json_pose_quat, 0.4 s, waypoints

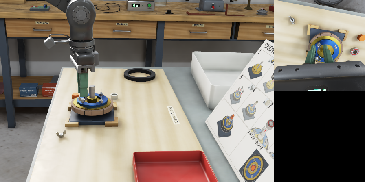R 504 -27 105, 0 0 -100, -27 96 0, 20. Base. Camera 581 -1016 500, 7 93 -37, 100 -7 4
{"arm": {"position": [0.504, -0.027, 0.105], "rotation": [0.000, 0.137, -0.991, 0.001], "gripper": 0.020}, "base": [0.000, 0.000, 0.000]}

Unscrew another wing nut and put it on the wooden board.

{"arm": {"position": [0.504, -0.028, 0.084], "rotation": [0.001, 0.129, -0.992, 0.002]}}
